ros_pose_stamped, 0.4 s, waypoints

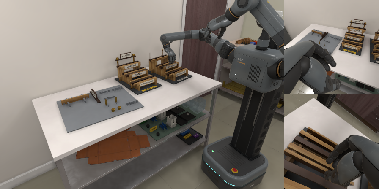R 247 -693 148, -5 -19 -98, -14 97 -18, 16, tips 16 31 124, 25 63 125, 6 62 124, -14 62 120. L 466 -4 520, -40 -34 -85, -76 64 10, 29, tips 17 -24 123, 26 -70 125, 6 -70 124, -15 -70 121. Base. Camera 1230 711 728, -38 -79 -48, -90 44 -3
right_pose: {position: {x: 0.2473, y: -0.6928, z: 0.1483}, orientation: {x: 0.065, y: -0.993, z: 0.094, w: 0.033}}
right_gripper: {position: 0.0155}
right_thumb: {thumb_x: 0.0161, thumb_y: 0.0305, thumb_z: 0.1236}
right_index: {index_x: 0.0249, index_y: 0.0629, index_z: 0.1248}
right_middle: {middle_x: 0.0056, middle_y: 0.0622, middle_z: 0.1243}
right_ring: {ring_x: -0.0139, ring_y: 0.0621, ring_z: 0.1202}
left_pose: {position: {x: 0.4659, y: -0.0037, z: 0.5197}, orientation: {x: 0.418, y: -0.866, z: 0.070, w: 0.265}}
left_gripper: {position: 0.0293}
left_thumb: {thumb_x: 0.0168, thumb_y: -0.0238, thumb_z: 0.1233}
left_index: {index_x: 0.0256, index_y: -0.0697, index_z: 0.1248}
left_middle: {middle_x: 0.0056, middle_y: -0.0697, middle_z: 0.1243}
left_ring: {ring_x: -0.0147, ring_y: -0.0703, ring_z: 0.1209}
base: {forward: 0.0000, left: 0.0000, turn_left: 0.000}

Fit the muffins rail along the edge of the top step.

right_pose: {position: {x: 0.2925, y: -0.6971, z: 0.1658}, orientation: {x: -0.226, y: -0.968, z: 0.094, w: 0.057}}
right_gripper: {position: 0.0181}
right_thumb: {thumb_x: 0.0169, thumb_y: 0.0289, thumb_z: 0.1235}
right_index: {index_x: 0.0256, index_y: 0.0641, index_z: 0.1249}
right_middle: {middle_x: 0.0056, middle_y: 0.0635, middle_z: 0.1245}
right_ring: {ring_x: -0.0145, ring_y: 0.0635, ring_z: 0.1202}
left_pose: {position: {x: 0.4667, y: -0.0037, z: 0.5191}, orientation: {x: 0.416, y: -0.867, z: 0.068, w: 0.265}}
left_gripper: {position: 0.0291}
left_thumb: {thumb_x: 0.0168, thumb_y: -0.0236, thumb_z: 0.1233}
left_index: {index_x: 0.0252, index_y: -0.0690, index_z: 0.1248}
left_ring: {ring_x: -0.0143, ring_y: -0.0707, ring_z: 0.1209}
base: {forward: -0.0002, left: 0.0000, turn_left: 0.000}
